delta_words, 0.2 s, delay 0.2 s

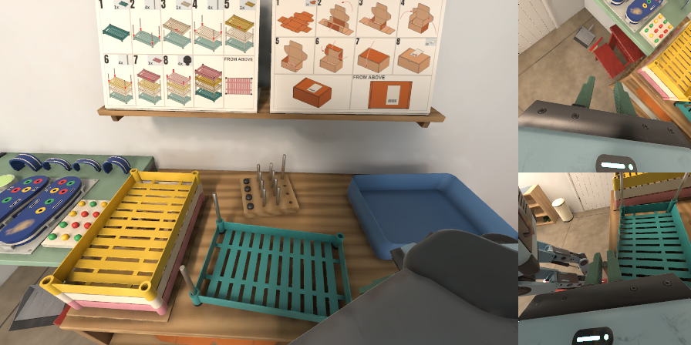R 206 438 159, -87 49 -11, -12 0 99, 10. L -569 297 -55, -31 79 52, 85 0 52, 35. Base. Head -27 40. Camera 631, 0 64 77, 100 0 0

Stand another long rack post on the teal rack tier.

R down 8 close 10 L right 0 B500500500 E500500
